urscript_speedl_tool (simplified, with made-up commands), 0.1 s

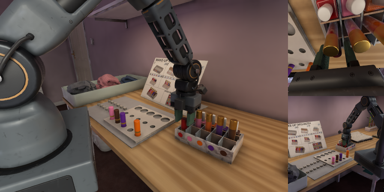R 140 274 497, 0 100 0, 71 0 -71, 38. Base. Camera 358, -2 33 94, 100 5 0

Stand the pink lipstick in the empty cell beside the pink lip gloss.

speedl(in_tool([-0.009, -0.017, -0.085, 0.00, 0.00, 0.00]), a=5)
rq_move(153)
set_base([0.000, 0.000, 0.00])
